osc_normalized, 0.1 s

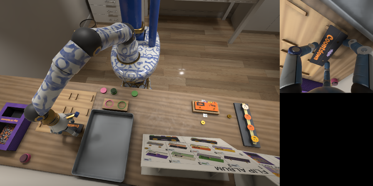R 563 -251 44, 0 0 -100, 100 1 0, 79, tips 0 -33 147, 46 30 146, -46 30 147. Base. Camera 682 168 746, -47 -8 -88, -12 99 -2

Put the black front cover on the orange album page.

[-0.003, 0.012, 0.062, 0.000, 0.000, 0.000, 0.10, 0.000, 0.000, 0.000, 0.000, 0.000, 0.000, 0.000, 0.000, 0.000, 0.000, 0.000, 0.000]
